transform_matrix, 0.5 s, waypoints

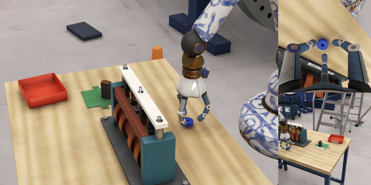R 389 -34 37, 1 -1 -100, -14 99 -1, 50, tips 0 -33 147, 28 16 147, -29 16 147. Camera 897 1100 832, -25 -83 -50, -95 30 -1
matrix: -0.990 -0.144 0.005 0.389 -0.144 0.990 -0.007 -0.034 -0.004 -0.008 -1.000 0.037; gripper: 0.050; thumb: 0.000 -0.033 0.147; index: 0.028 0.016 0.147; middle: -0.029 0.016 0.147

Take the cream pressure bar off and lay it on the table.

matrix: -0.989 -0.145 0.006 0.388 -0.145 0.989 -0.007 -0.034 -0.004 -0.008 -1.000 0.052; gripper: 0.051; thumb: 0.000 -0.034 0.147; index: 0.029 0.016 0.147; middle: -0.030 0.017 0.147
